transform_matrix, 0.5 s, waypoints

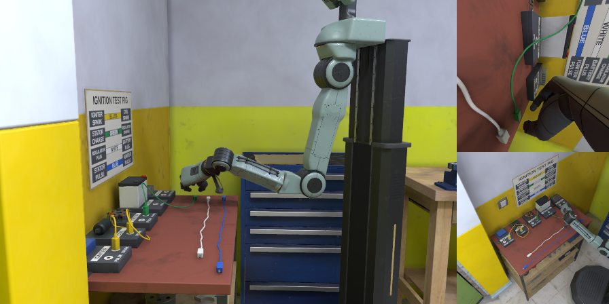R 535 -272 51, -29 -76 -58, 93 -36 0, 13, tips 19 33 149, 20 79 150, 8 52 90, -13 48 79. Base. Camera 900 1191 413, -33 -94 -14, -94 33 0
matrix: 0.211 0.933 -0.293 0.535 0.544 -0.361 -0.757 -0.272 -0.812 0.001 -0.584 0.051; gripper: 0.013; thumb: 0.019 0.033 0.149; index: 0.020 0.079 0.150; middle: 0.008 0.052 0.090; ring: -0.013 0.048 0.079
base: 0.000 0.000 0.000

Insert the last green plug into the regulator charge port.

matrix: 0.213 0.927 -0.309 0.530 0.532 -0.376 -0.759 -0.285 -0.820 -0.003 -0.573 0.014; thumb: 0.020 0.033 0.149; index: 0.020 0.080 0.151; middle: 0.007 0.052 0.090; ring: -0.013 0.048 0.080
